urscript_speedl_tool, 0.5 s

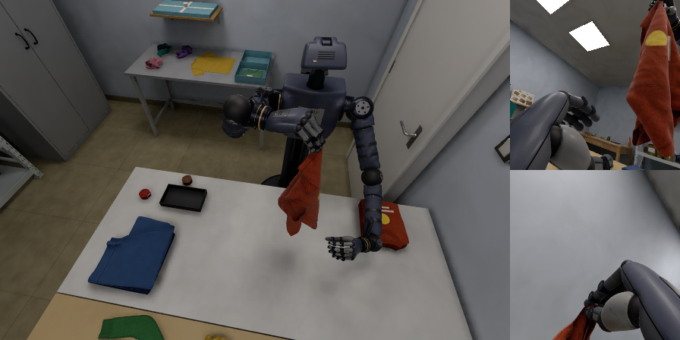R 165 407 420, 72 62 -31, 57 -78 -25, 0, tips 14 41 124, 21 51 126, 2 47 125, -13 47 121, -28 48 109. L 313 898 363, -98 8 15, 16 75 64, 50, tips 15 -14 124, 21 -79 125, 4 -79 125, -12 -80 121, -27 -81 109. Base. Camera 1908, 1 78 63, 100 -2 0

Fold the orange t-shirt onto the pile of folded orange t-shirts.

speedl(in_tool([0.005, -0.001, -0.001, -0.01, 0.09, -0.07]), a=5) # right
rq_move(255) # right
set_thumb([0.000, 0.000, 0.000]) # right
set_index([0.000, 0.000, 0.000]) # right
set_middle([0.000, 0.000, 0.000]) # right
set_ring([0.000, 0.000, 0.000]) # right
set_little([0.000, 0.000, 0.000]) # right
speedl(in_tool([-0.008, -0.022, 0.009, -0.07, 0.05, 0.10]), a=5) # left
rq_move(121) # left
set_thumb([0.000, 0.000, 0.000]) # left
set_index([0.000, 0.000, 0.000]) # left
set_middle([0.000, 0.000, 0.000]) # left
set_ring([0.000, 0.000, 0.000]) # left
set_little([0.000, 0.000, 0.000]) # left
set_base([0.000, 0.000, 0.000])
